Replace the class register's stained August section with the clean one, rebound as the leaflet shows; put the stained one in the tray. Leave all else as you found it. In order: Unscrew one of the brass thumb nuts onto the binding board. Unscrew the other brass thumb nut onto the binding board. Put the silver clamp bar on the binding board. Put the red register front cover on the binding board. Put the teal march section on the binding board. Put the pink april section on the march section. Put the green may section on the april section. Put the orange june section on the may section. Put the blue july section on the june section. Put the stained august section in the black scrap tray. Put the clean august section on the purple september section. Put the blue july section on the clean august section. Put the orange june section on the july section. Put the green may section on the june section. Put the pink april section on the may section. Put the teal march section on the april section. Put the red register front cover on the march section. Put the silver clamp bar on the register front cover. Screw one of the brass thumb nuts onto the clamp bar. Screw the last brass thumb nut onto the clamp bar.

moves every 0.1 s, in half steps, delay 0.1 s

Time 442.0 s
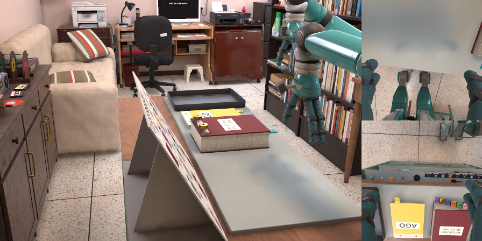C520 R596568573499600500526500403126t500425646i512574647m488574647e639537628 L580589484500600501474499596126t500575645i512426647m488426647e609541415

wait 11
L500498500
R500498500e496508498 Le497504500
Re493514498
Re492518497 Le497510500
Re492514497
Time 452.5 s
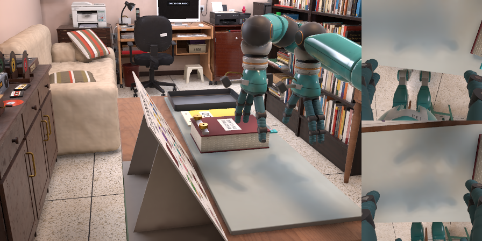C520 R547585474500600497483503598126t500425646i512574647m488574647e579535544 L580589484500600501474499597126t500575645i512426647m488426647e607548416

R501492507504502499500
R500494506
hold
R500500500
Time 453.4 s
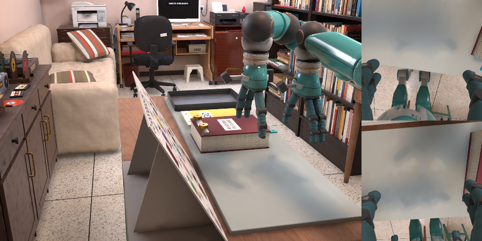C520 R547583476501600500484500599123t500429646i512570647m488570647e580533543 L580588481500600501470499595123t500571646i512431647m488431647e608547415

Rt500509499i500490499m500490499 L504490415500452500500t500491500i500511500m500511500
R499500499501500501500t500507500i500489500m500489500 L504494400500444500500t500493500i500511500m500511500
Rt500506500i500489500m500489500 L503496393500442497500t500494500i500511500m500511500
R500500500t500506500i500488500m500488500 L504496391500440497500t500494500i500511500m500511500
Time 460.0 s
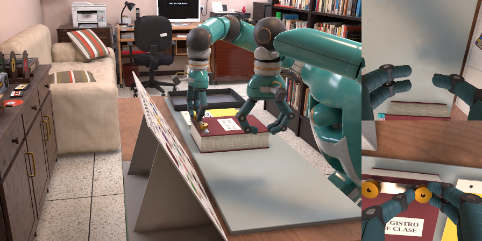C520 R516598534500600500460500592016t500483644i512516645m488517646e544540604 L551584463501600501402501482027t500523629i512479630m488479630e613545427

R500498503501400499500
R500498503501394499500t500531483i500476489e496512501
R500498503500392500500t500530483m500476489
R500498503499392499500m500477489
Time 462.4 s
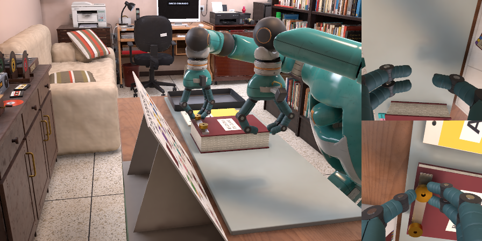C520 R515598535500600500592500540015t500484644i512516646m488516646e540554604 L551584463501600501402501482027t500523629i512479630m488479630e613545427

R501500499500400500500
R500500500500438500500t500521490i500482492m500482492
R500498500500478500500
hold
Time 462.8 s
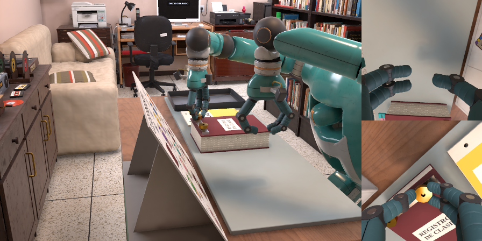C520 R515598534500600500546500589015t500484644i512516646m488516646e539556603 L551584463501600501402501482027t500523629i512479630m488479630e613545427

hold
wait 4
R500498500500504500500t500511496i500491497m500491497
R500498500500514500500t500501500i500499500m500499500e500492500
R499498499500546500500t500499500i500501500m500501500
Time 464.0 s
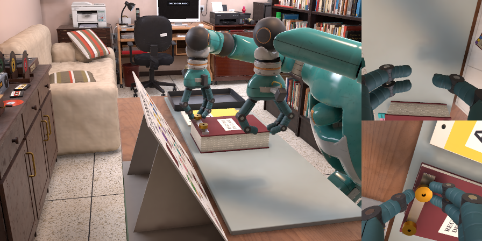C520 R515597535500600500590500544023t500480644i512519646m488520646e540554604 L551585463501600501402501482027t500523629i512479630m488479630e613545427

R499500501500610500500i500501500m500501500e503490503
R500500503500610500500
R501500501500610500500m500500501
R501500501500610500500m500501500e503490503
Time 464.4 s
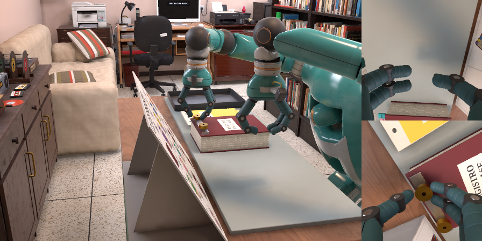C520 R515597535500600500593500464025t500479644i512521646m488521646e540552604 L551584463501600501402501482027t500523629i512479630m488479630e613545427

R503500503500610500500t500498501i500501501m500501500
R503498503500610500500
R501500501500610500500t500498501i500501500e503490503
R500500500500610500500i500501500
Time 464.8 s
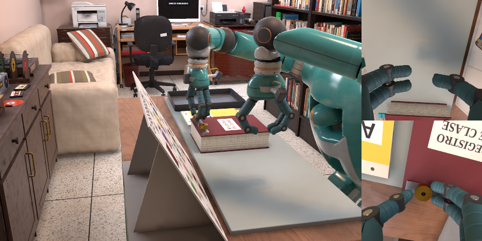C520 R515597535500600500536500407027t500478645i512522646m488522646e540551605 L551584463501600501402501482027t500523629i512479630m488479630e613545427

R501500499500610500500t500499500e504484499
R503502500500610500500
R503498500500610500500t500499500
R501498499500610500500e504486499
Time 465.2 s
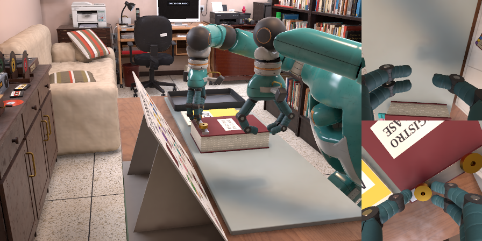C520 R516597535500600500464500407029t500477645i512522646m488522646e541548605 L551585463501600501402501482027t500523629i512479630m488479630e613545427

R501500499500610500500
R501500499500610500500
R500502497500612500500e504490499
R500500497500612503500
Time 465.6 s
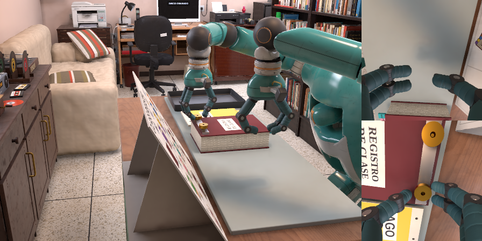C520 R516597535500600500404500474029t500476645i512522646m488522646e542546605 L551584463501600501402501482027t500523629i512479630m488479630e613545427

R500498497501610501500
R500498497500610500500e507482496
R499500499499610501500
R499500499499610501500
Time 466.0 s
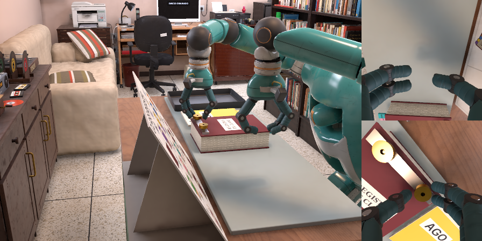C520 R516597534500600500411500545029t500476645i512522646m488522646e543543604 L551584463501600501402501482027t500523629i512479630m488479630e613545427

R499500499500610500500e506486495
R497500500500610500500
R497500500500602500500
R499500501500564500500
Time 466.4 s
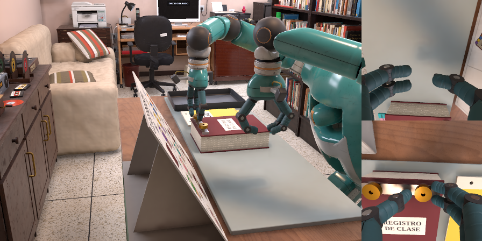C520 R516597534500600500483500598029t500476645i512522646m488522646e544540603 L551584463501600501402501482027t500523629i512479630m488479630e613545427

R500500500
hold
R500500500500500500500
hold
Rt500503500i500497500m500497500
R500502500t500504500i500496500m500496500
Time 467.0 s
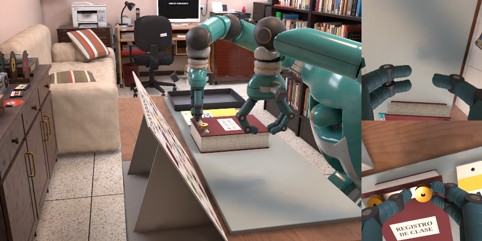C520 R516597534500600500502500600029t500476645i512522646m488522646e544539603 L551584463501600501402501482027t500523629i512479630m488479630e613545427

R500504500500498500500i500496500m500496500
R500502500500488500500t500504500i500496500m500496500
R500500500500474500500t500499500i500501500m500500501e501496499
R500500500500452500500t500508497i500494498m500493498
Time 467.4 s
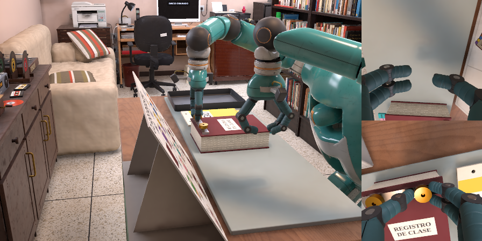C520 R516598534500600500495500600021t500481645i512518646m488518647e544539603 L551584463501600501402501482027t500523629i512479630m488479630e613545427

R503500500500430500500t500518493i500487495m500486495
R501502501500410500500t500516494i500488496m500487495
R501500501500398500500t500517492i500487495m500485494e494514505
R500500503500392500500t500520490i500486494m500484493
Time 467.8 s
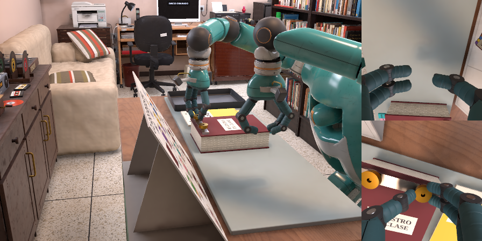C520 R516598534500600500441500581016t500483644i512515645m488517646e544541604 L551584463501600501402501482027t500523629i512479630m488479630e613545427

R500500503500390500500t500522489i500484493m500482492e496508501
R500500503501390499500t500524487i500482492m500480491
R500500503500390500500t500527485i500480491m500478490
R498500504500390500500t500528484i500479490m500477489
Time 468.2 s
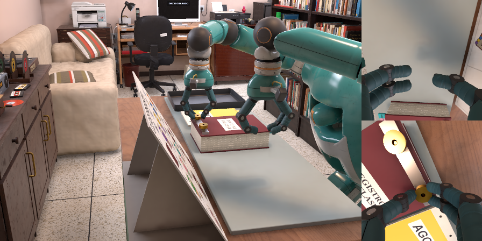C520 R516598535500600500401500512015t500484644i512515645m488516646e543543604 L551584463501600501402501482027t500523629i512479630m488479630e613545427

R498500504500390500500t500529484i500478490m500476489e496510501
R497500503501390499500t500529483
R496500504501390499500
R496500504500390500500e498506504
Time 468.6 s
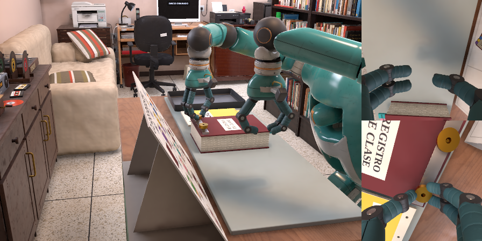C520 R516598535500600500418500442014t500484644i512515645m488516646e542547605 L551584463501600501402501482027t500523629i512479630m488479630e613545427

R496500504500390500500
R496498501500390500500
R496498501501390499500
R494500500501390499500t500529483i500477489m500475488e499508496
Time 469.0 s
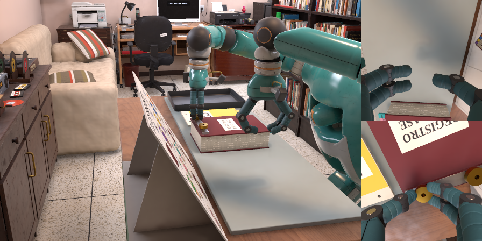C520 R516598535500600500498500400014t500484643i512515645m488516646e541549606 L551584463501600501402501482027t500523629i512479630m488479630e613545427

R494500500500390500500
R496498498500390500500
R496500498500390500500e499504496
R496500498500390500500
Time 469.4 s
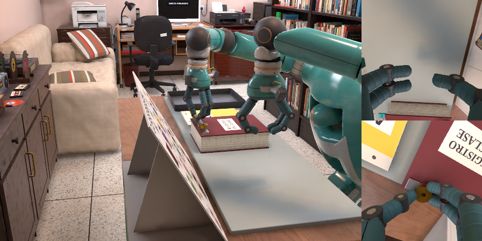C520 R515598535500600500573500431014t500485643i512515645m488516646e540552605 L551584463501600501402501482027t500523629i512479630m488479630e613545427

R497498497500390500500
R497498497500390500500
R499500499500390500500e499504496
R500500497500390500500
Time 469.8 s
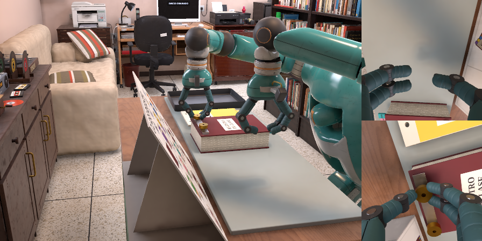C520 R515598535501600500600499507014t500485643i512515645m488516646e540554604 L551584463501600501402501482027t500523629i512479630m488479630e613545427

R500498497500390500500
R500498497500390500500e500502497
R501500499499396501500
R501500499499436501500
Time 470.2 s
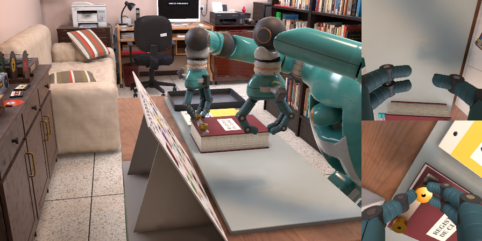C520 R515598534501600501570499572014t500485643i512515645m488516646e539555603 L551584463501600501402501482027t500523629i512479630m488479630e613545427

R500500500500478500500t500527485i500478490m500476489
Rt500522489i500482493m500481492
Rt500520491i500484494m500483493
Rt500520490
Ri500484493
hold
hold
R500502500
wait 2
R500502500500504500500t500511496i500492497m500491497
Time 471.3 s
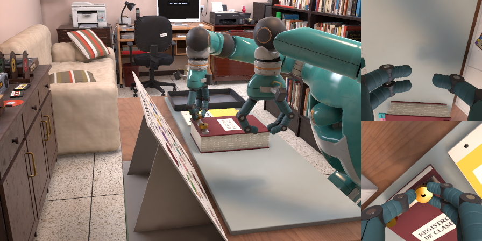C520 R515598534500600500547500589015t500484644i512515645m488516646e539555603 L551584463501600501402501482027t500523629i512479630m488479630e613545427

R500502500500514500500t500501500i500499500m500499500
R499502501500546500500t500499500i500501500m500501500
R499502501500578500500t500498500i500503500m500502500
R499502501500598500500t500498500m500502500e503492503 Le499500501
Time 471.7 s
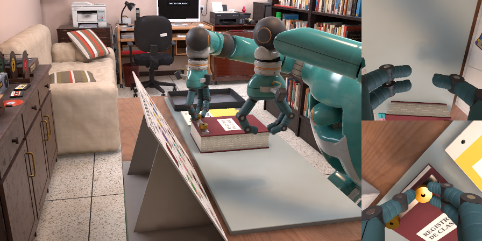C520 R515597535500600500560500580018t500482644i512516645m488518646e539555603 L551584463501600501402501482027t500523629i512479630m488479630e613545427

R499500501499608501500i500502500
R499498501499610501500
R499498501500610500500e503490503
R500500503500610500500m500500499
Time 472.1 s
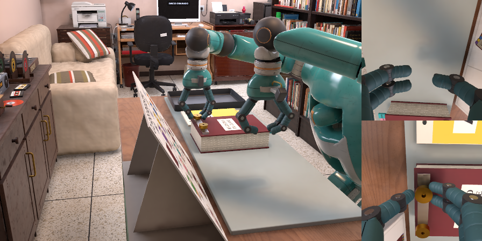C520 R515598535500600500599500514022t500480644i512519645m488521646e540554604 L551584463501600501402501482027t500523629i512479630m488479630e613545427

R501500501500610500500
R501500501500610500500e503490503
R501500501500610500500
R501500501500610500500
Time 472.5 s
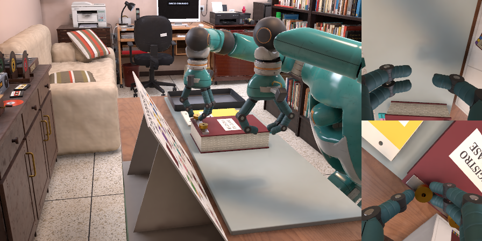C520 R515598535500600500577500436023t500480644i512520645m488521646e540552605 L551585463501600501402501482027t500523629i512479630m488479630e613545427

R501500501500612500500e503486500
R501500501500612500500
R503498500500610500500
R501500499500610500500e504486499
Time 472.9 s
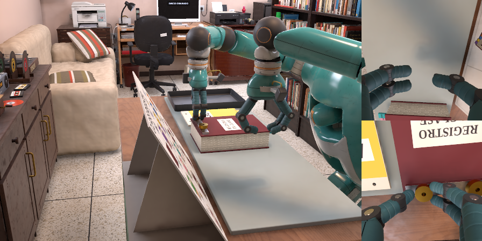C520 R516598536500600500504500400023t500480644i512520645m488521645e541549606 L551584463501600501402501482027t500523629i512479630m488479630e613545427

R500500500500610500500
R501500499500610500500
R501500499500610500500
R501500499501610501500e504488499
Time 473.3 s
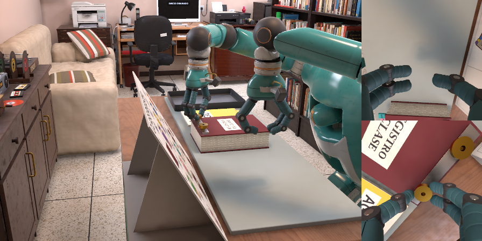C520 R516598535500600500429500429023t500480644i512520645m488521645e541547605 L551584463501600501402501482027t500523629i512479630m488479630e613545427

R500500497501610501500
R500500497499610501500t500501499e506484500
R500500497499610501500
R499500499500610500500
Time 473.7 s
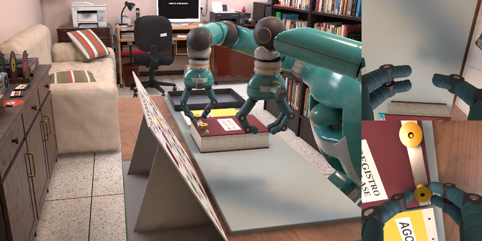C520 R516598535500600500400500505023t500480644i512519645m488521645e542544605 L551584463501600501402501482027t500523629i512479630m488479630e613545427

R499500499500610500500e506484495
R497500497499610501500
R499500499499610501500
R497500500500610500500e506484495
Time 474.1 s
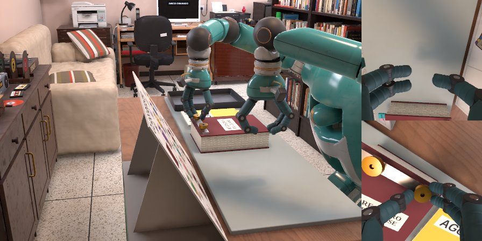C520 R516598534500600500437500577023t500480644i512519645m488521645e543541604 L551584463501600501402501482027t500523629i512479630m488479630e613545427

R497500500500604500500
R499498499500564500500
R500500500500522500500
hold
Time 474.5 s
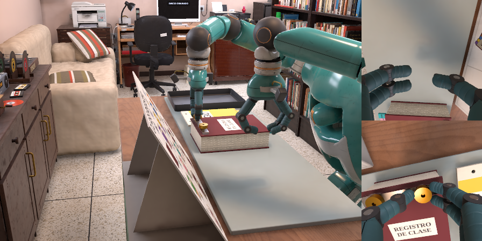C520 R515598534500600500500500600023t500481643i512519645m488521645e544539603 L551584463501600501402501482027t500523629i512479630m488479630e613545427

Rt500498501i500502500m500501501
Rt500500502i500498501m500498501
Rt500501502m500497501
R501502501t500502501i500497501m500496500
Rt500499500i500501500m500499500
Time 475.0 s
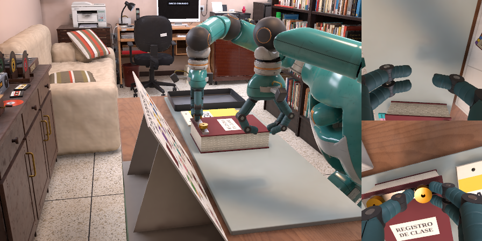C520 R515598534500600500502500600021t500481645i512518646m488519647e544539603 L551584463501600501402501482027t500523629i512479630m488479630e613545427

Rt500513495i500490497m500490497
Rt500527487i500480492m500480492
R500500500500498500500t500534480i500474487m500474487
R499498501500490500500t500531482i500477489m500476488
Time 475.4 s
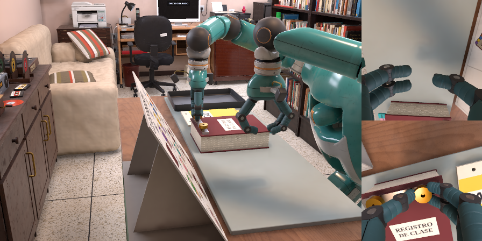C520 R516598534500600500501500600015t500484644i512515646m488516646e544539604 L551584463501600501402501482027t500523629i512479630m488479630e613545427

R499498501500476500500t500529484i500478490m500477490
R501498501500452500500t500527485i500479491m500478490
R501498501500430500500t500526486i500480491m500479491e499504501
R500498503500410500500t500526487i500481492
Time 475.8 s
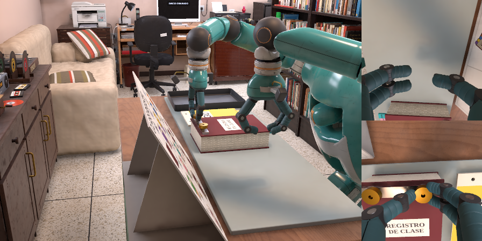C520 R516598534500600500475500597014t500484644i512515645m488516645e544540604 L551584463501600501402501482027t500523629i512479630m488479630e613545427

R501498504500396500500t500525487m500480492
R501498504500390500500
R501498504500390500500i500482492m500481492e496510504
R501500504501390499500
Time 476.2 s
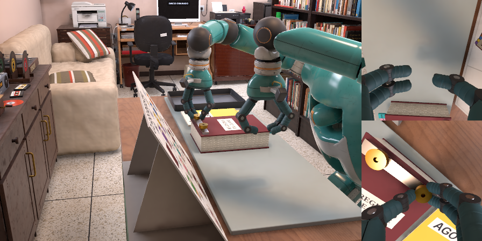C520 R516598534500600500414500551015t500484644i512515645m488516646e543543605 L551584463501600501402501482027t500523629i512479630m488479630e613545427

R500498506501390499500t500524488
R498498504500390500500e496512504
R498500504500390500500t500523489i500482493
R497498506500390500500m500482493e497508503
